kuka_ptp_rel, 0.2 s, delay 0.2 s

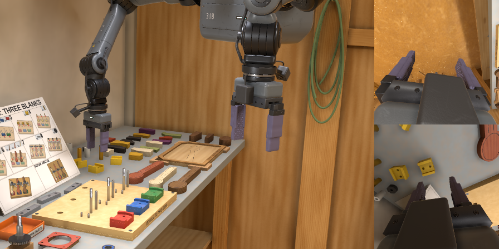R joints 56 85 -112 105 -36 -15 -92, 232 -495 961, 0 0 -100, -26 97 0, 56. L joints -35 111 16 133 -63 -1 142, 317 378 1194, 0 0 -100, 0 -100 0, 94. Torso joints 757. Base. Camera 1069 1159 1456, -58 -78 -22, -81 59 4

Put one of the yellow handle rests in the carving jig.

R: PTP_REL {A1 -1.28, A2 -1.34, A3 -0.58, A4 -1.99, A5 2.27, A6 0.37, A7 -1.14}
L: PTP_REL {A1 -0.12, A2 0.06, A3 0.06, A4 0.03, A5 0.09, A6 -0.02, A7 0.08}
